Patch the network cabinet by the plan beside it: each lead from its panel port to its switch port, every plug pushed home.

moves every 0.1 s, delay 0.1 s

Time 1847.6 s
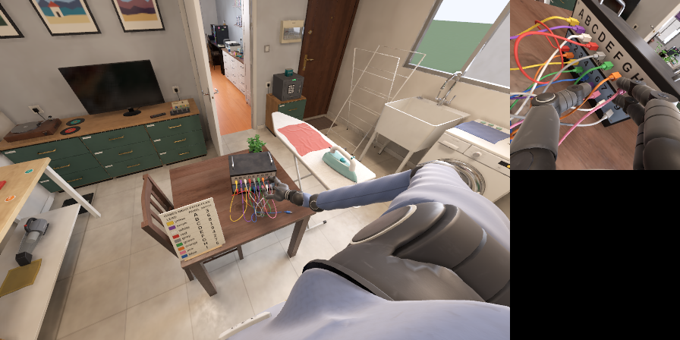C543 R514716439436541565547454575039t500482676i515546678m485541675e642605352

hold
Ri500510500m500506500
R499497503i500514499m500506499
Ri500517499
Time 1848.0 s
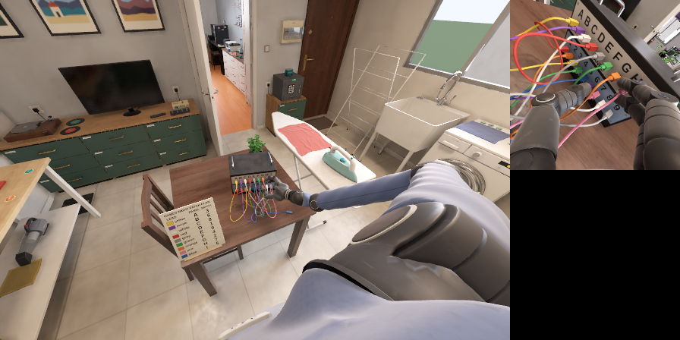C543 R514716439436541565547454576042t500482676i515551678m485543675e642605352

Ri500506499m500509499
Ri500496500m500512500
Ri500491501m500514502
Rm500511502
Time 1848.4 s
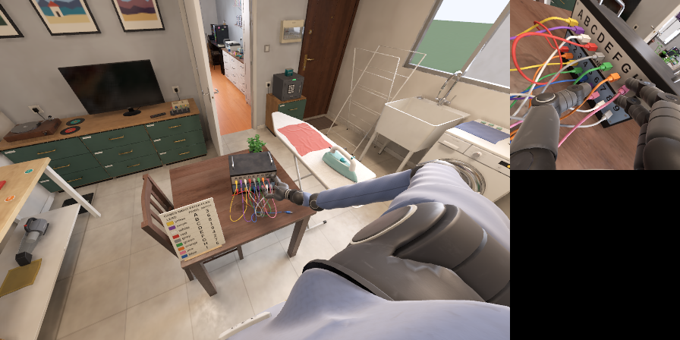C543 R514716439436541564547455576046t500482676i515558678m485543673e642605352

Rm500510502
Ri500498500m500509502
Rm500508502
Rm500507502
Rm500508502
Rm500509502
Rm500510502
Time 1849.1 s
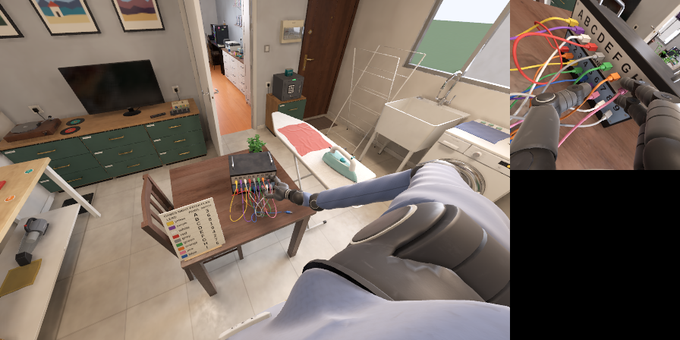C543 R514716439436541565547454576043t500482676i515553678m485543675e642605352

R499497503m500512502
Rm500513501
R500498504m500515501
R499497504m500517501
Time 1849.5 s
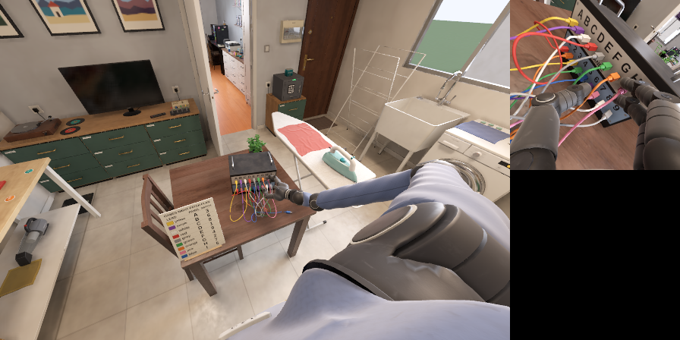C543 R514716440436541565547454576043t500482676i515553678m485542675e642605352

R498497503m500519500
R497497504
R498498504m500519500
Rm500518501
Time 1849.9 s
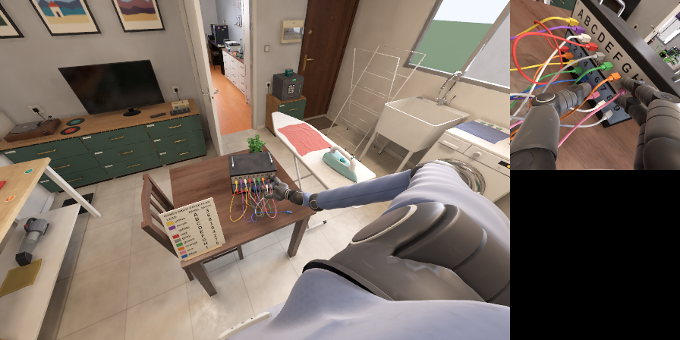C543 R514716440436541565547454576043t500482676i515553678m485544674e642605353

R500497504m500517501
Rm500516501
Rm500515501
hold
Rm500514501
Rm500513501
Rm500513502
Rm500512502
R500497502m500512502
R500497500m500512502
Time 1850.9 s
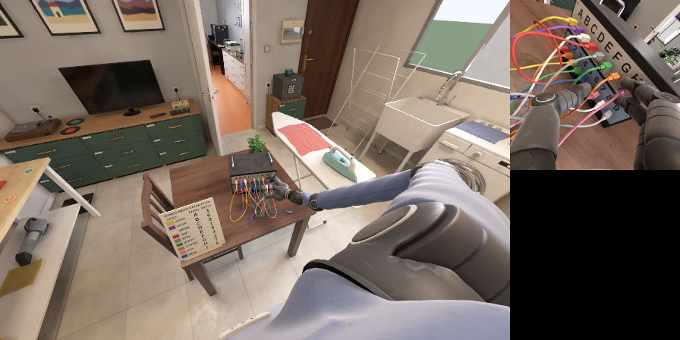C543 R514716440436541565547454576043t500482676i515553678m485543674e642605352

R500496499
R500496498m500512502
R501497496m500513501
R501497493m500512501
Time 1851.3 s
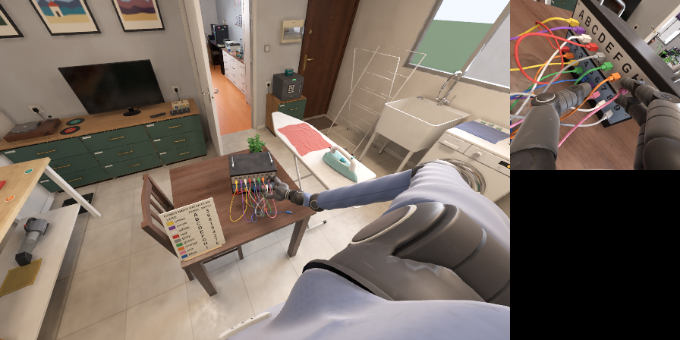C543 R514716438436541564547455576045t500482676i515553678m485547676e643604352

R502497492m500509500
R502498492m500501500
R505496494m500492499
R508493495m500490501
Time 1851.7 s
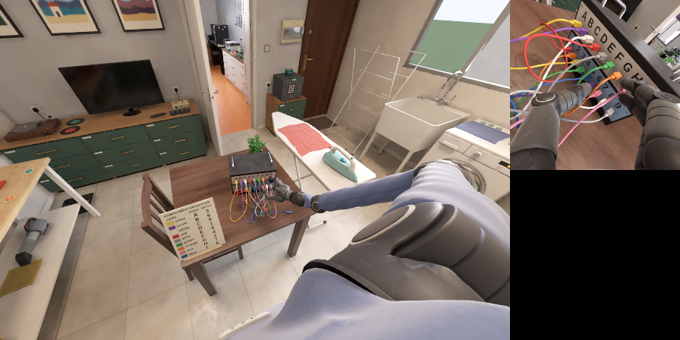C543 R516715436435541564546454576048t500482676i515553678m485552676e644603351

R510491497
R511492497m500496502
R514496495
R516501492
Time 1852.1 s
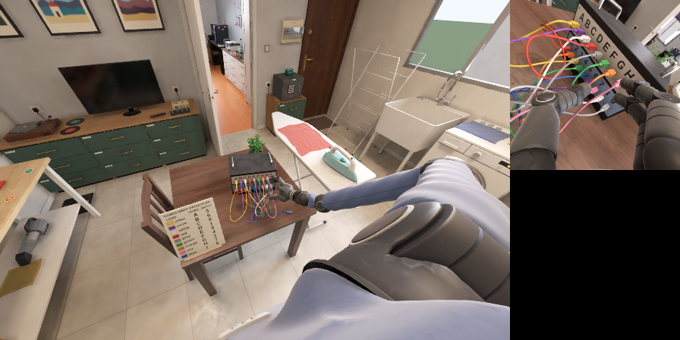C543 R521713435435541564546454576044t500482676i515553678m485545678e647598350

R512502494
R506500497
hold
hold
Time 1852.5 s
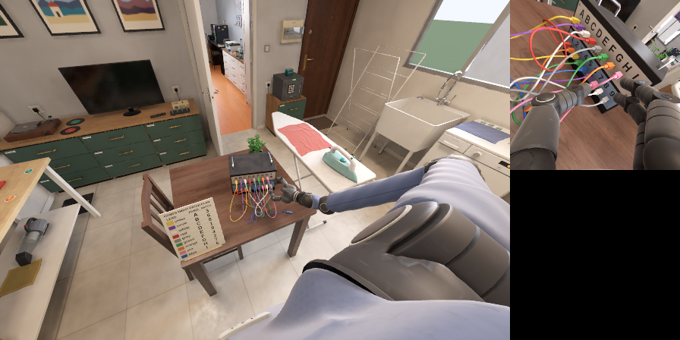C543 R524714433435541564546454576044t500482676i515553678m485545678e648597350

R500498499
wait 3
Ri500494500m500502500
hold
hold
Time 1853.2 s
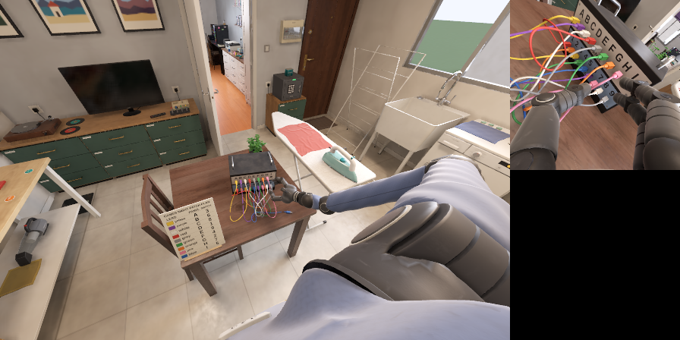C543 R524714433435541564546454576043t500482676i515549678m485546678e648597350

hold
hold
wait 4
R497489498
R493481497500501500500
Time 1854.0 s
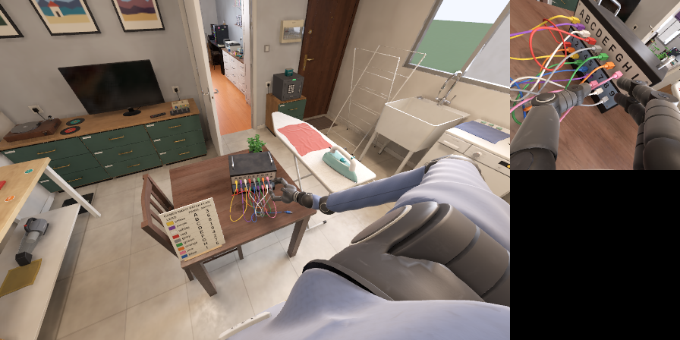C543 R524713433435541564546454576042t500482676i515547678m485546678e648596349

R485484497
R477492497
R473495498e491511506
R474496498
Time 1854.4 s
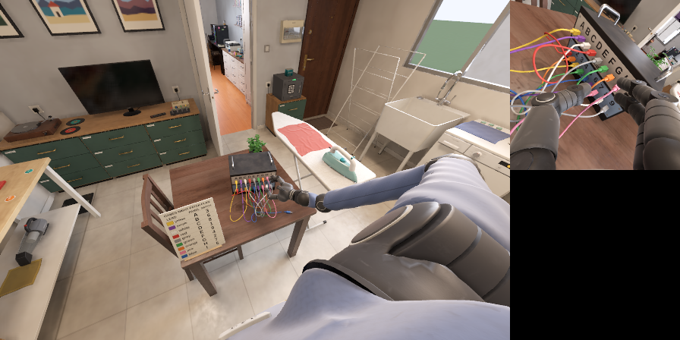C543 R515708433436541565547454576042t500482676i515547678m485546678e647598351

R479499498
R483502498
R486502500
R488501500
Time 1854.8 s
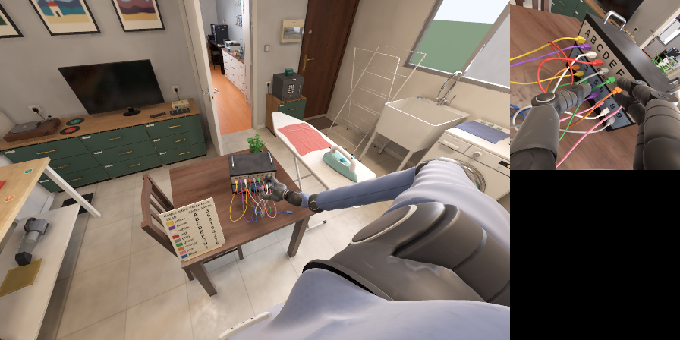C543 R508709433436541565547454576042t500482676i515547678m485546678e643603352

R491501502
R496500504
R499499505
R499498504
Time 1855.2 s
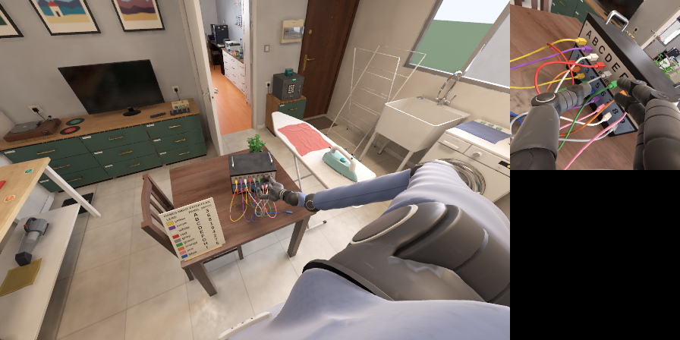C543 R506710434436541565547454576042t500482676i515547678m485546678e642605353

R499498503
R499498502
R500499502
R500499502
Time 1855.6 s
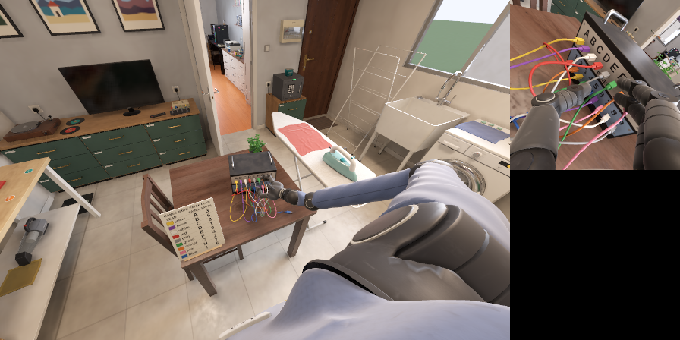C543 R505710436436541565547454576042t500482676i515547678m485546678e641605353

R500499502
R500498502m500502501
R499498502m500504502
R499498502m500506502
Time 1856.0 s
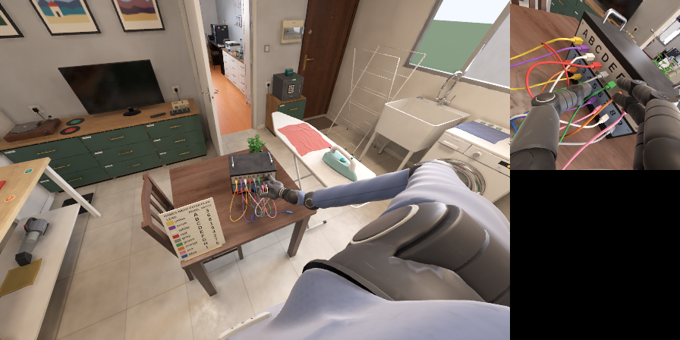C543 R506710437436541565547454575040t500482676i515547678m485543677e641605353

Rm500508502
Rm500512502
Rm500515501
Rm500518500
Rm500519500
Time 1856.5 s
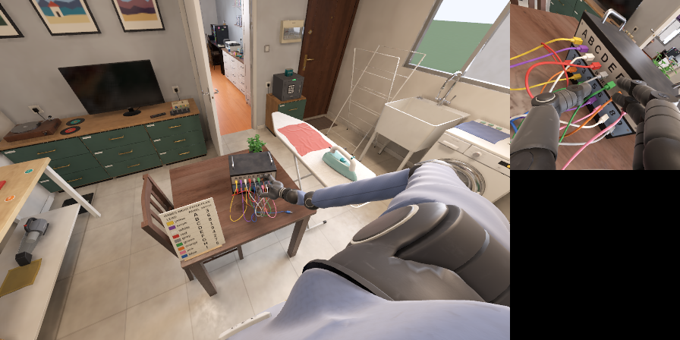C543 R506710437436541565547454575041t500482676i515547678m485544678e641605354

Rm500519500
R499498502
R499497503m500516500
Rm500515500
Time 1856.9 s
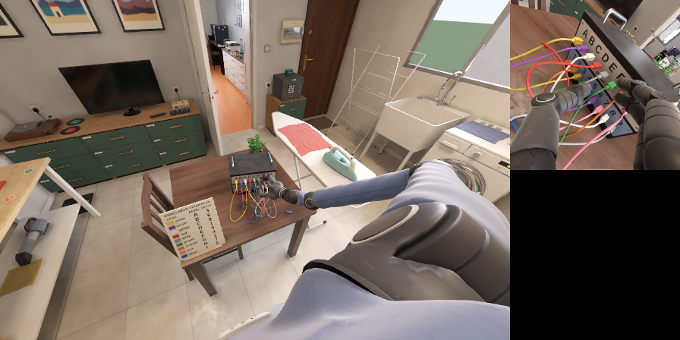C543 R505710437436541565547455575043t500482676i515547678m485548678e641605354

R500497504m500513501
R500498504m500512501
Rm500511501
R498498503m500511501
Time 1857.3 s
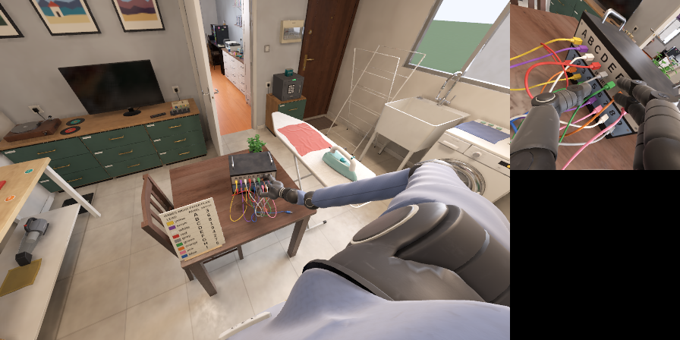C543 R506710437436541565548455575042t500482676i515547678m485546678e641605354

hold
Rm500511502
Rm500510502
hold
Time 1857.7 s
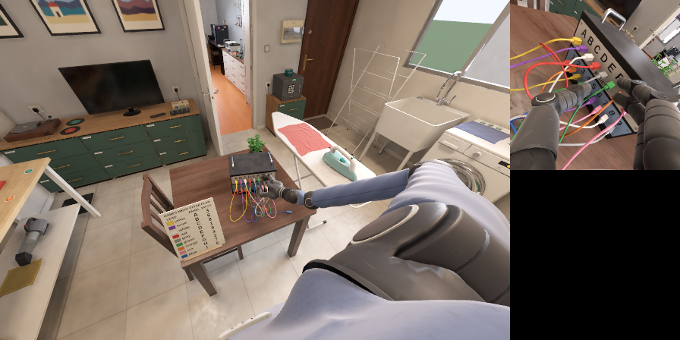C543 R505709437437541565548454575041t500482676i515547678m485545678e641605354

Rm500512501
Rm500513501
Rm500515501
R499498500m500516501
R500498498m500517500
R500498497m500517500
R501497496
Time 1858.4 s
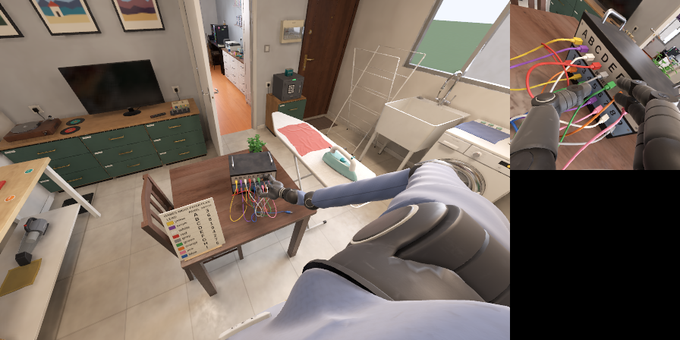C543 R506710436436541565547455575043t500482676i515547678m485549678e642605353

R503496495m500512500
R504496491m500493500
R504495490m500487500
R505494490m500488500
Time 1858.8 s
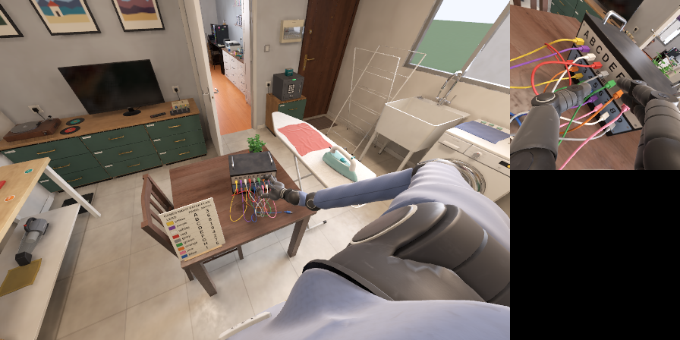C543 R507708434436541565547454576046t500482676i515547678m485554678e643603352

R510496492m500493500
R515497493
R517498494m500498500
R516497495
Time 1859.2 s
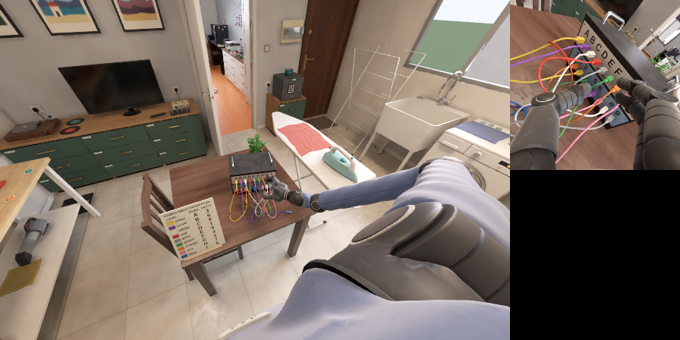C543 R513708431436541565547454576043t500482676i515547678m485548678e646599351

R510498496
R504498497
hold
hold
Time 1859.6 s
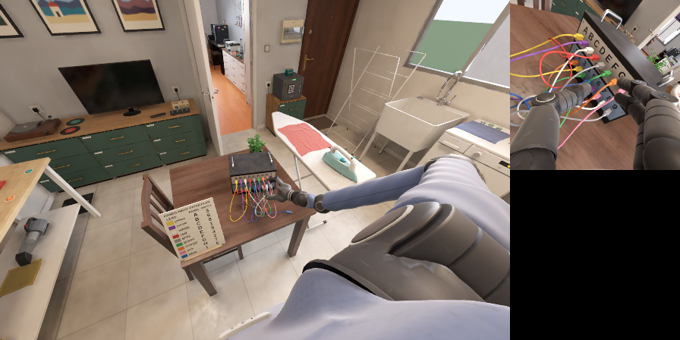C543 R516707430436541565547454576042t500482676i515547678m485547678e647597350

hold
R503490497
R506481495
R508474494
R507473493
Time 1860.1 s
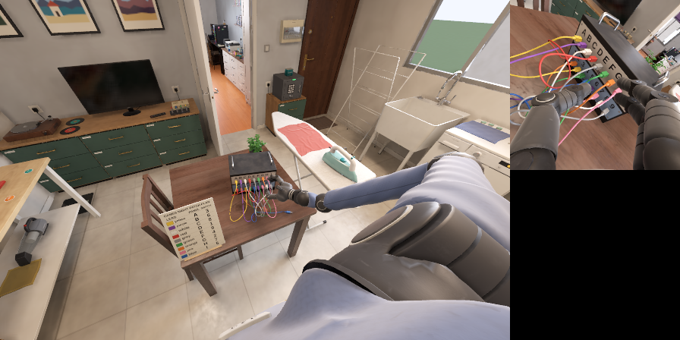C543 R517703429436541565547454576042t500482676i515547678m485547678e650591350

R506478495
R504485496
R501492497
R500496499
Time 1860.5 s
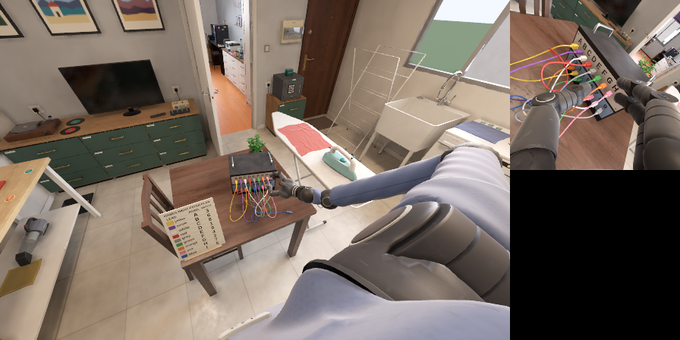C543 R520695428436541565547454576042t500482676i515547678m485547678e652585350

hold
R500498499
Rt500488500i500490500m500490500
Ri500488501m500490502
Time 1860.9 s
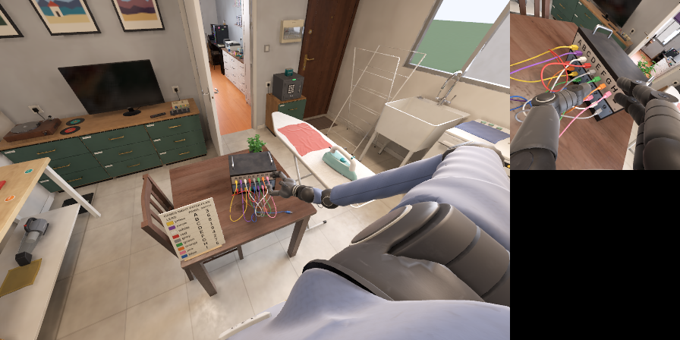C543 R520695428436541565547455576043t500480677i515545678m485545678e652585349

Ri500489501m500481497
Ri500489501m500481496
Ri500488500m500481495
Ri500487499m500482494
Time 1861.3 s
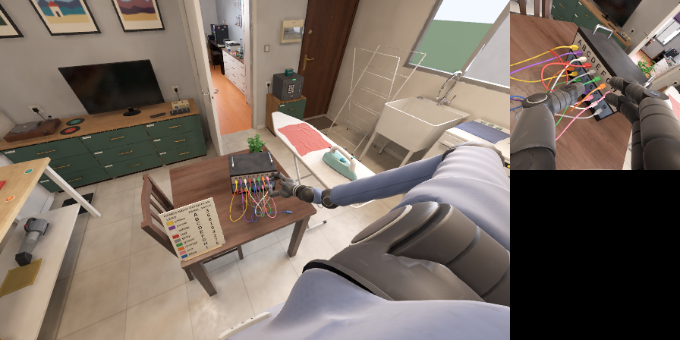C543 R520695428436541565547454576034t500470677i515531680m485524675e652585349

Ri500487499m500483493
Ri500490499m500483492
Rm500484491
Rm500485491
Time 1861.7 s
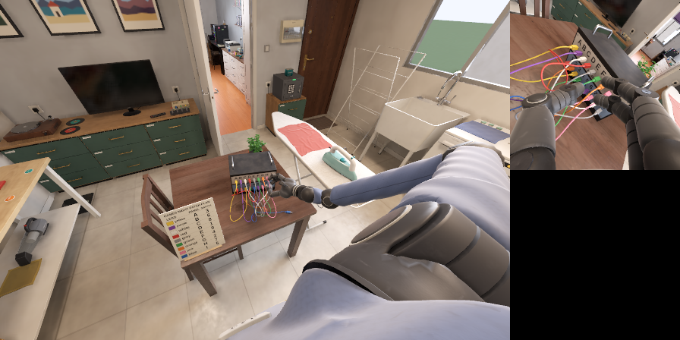C543 R520695428436541565547454576018t500470677i515518678m485503666e652585349

Rm500485490
Rm500486489
Rm500487489
R501498498500498498500m500488488
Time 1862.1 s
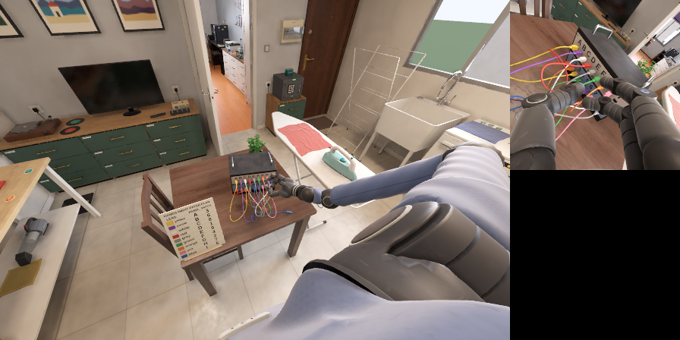C543 R520695428436541565547454576008t500470676i515517678m485486654e652585349

R505498497502492492500m500488487
R508499497504485486500m500492489
R510503496505480482500m500495491
R511507496506478481500m500497492
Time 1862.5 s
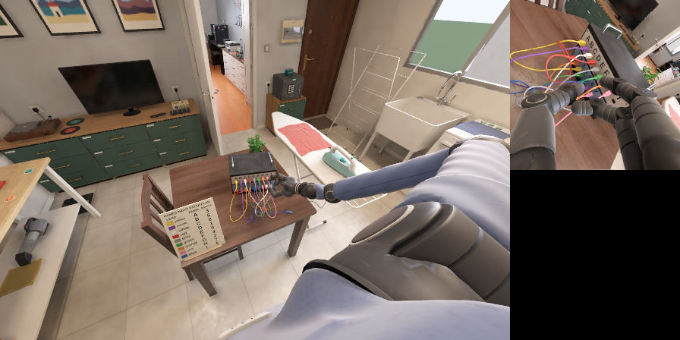C543 R523696427433550555524444579003t500470676i515517678m485475640e654577350

R510509496507476481500t500501499m500498493
R511510496508476482500t500505497m500499494
R511510496508476483500t500504498m500500494
R510511495509475483500t500503498m500500494
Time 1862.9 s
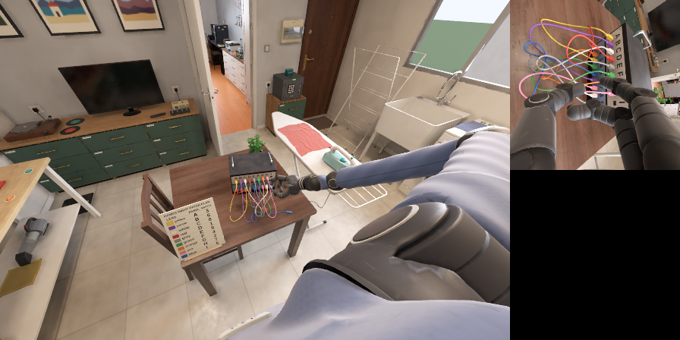C543 R527701425431561538481434573000t500474674i515517678m485473632e655573350

R510510495510475484500t500502498m500500494
R510510495510475485500t500502498m500500494
R510511495509474485500t500502497m500501494
R509511496509474486500t500503497m500501494
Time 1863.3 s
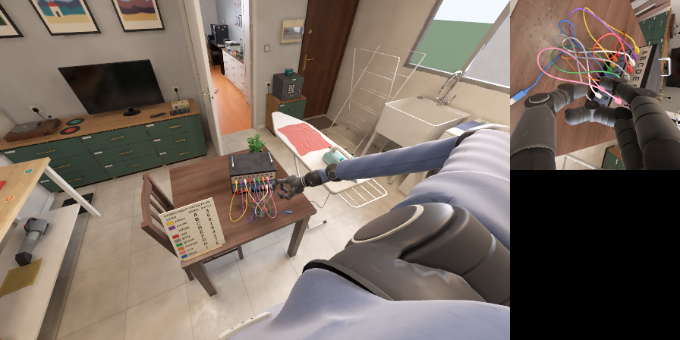C543 R532707423434572524444433548000t500476672i515517678m485474624e654572351

R509510496509474487500t500503497m500501495
R510510496509473487500t500503498
R510510495509473487500e490507511
R509511495508473488500m500500499e489510511
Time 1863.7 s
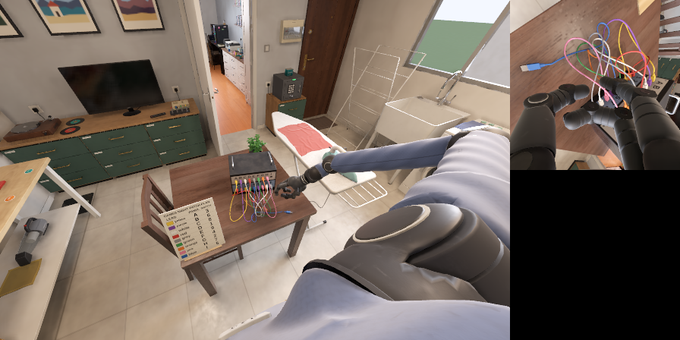C543 R536712421441580510421440512000t500480669i515517678m485475620e651575354

R509511495507472488500e487514512
R509511495506471488500e485516513
R509511496504472488500e481517517
R508511496503472488500e478519519
